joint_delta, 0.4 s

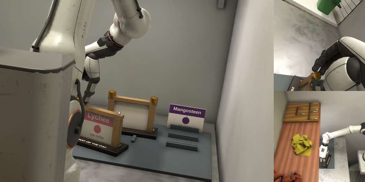R joints 8 17 104 28 67 -119, 603 72 153, 0 4 -100, 39 92 4, 20, tips 21 43 177, 34 84 179, 9 86 179, -14 57 94, -30 55 84. Torso joints 555. Base. Camera -702 -246 563, 96 11 -27, 14 -98 12

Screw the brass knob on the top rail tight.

R457383653615178857482t502516496i498494497m500492496r500500493l501501494 B500500500
